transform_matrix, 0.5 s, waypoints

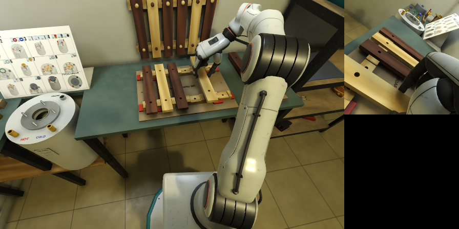R 630 -24 84, -1 5 -100, -13 99 6, 26, tips 22 35 177, 22 100 178, 9 64 89, -14 61 80, -31 59 72. Camera 14 154 603, 58 -2 -82, -3 -100 0
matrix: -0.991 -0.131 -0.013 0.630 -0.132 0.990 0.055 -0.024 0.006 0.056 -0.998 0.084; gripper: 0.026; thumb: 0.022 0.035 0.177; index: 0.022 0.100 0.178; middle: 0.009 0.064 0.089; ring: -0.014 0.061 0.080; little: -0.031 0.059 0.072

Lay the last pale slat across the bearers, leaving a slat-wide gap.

matrix: -0.991 -0.132 -0.020 0.633 -0.133 0.985 0.106 -0.034 0.005 0.108 -0.994 0.058; gripper: 0.011; thumb: 0.024 0.057 0.171; index: 0.025 0.079 0.173; middle: 0.009 0.063 0.090; ring: -0.014 0.062 0.079; little: -0.030 0.059 0.073
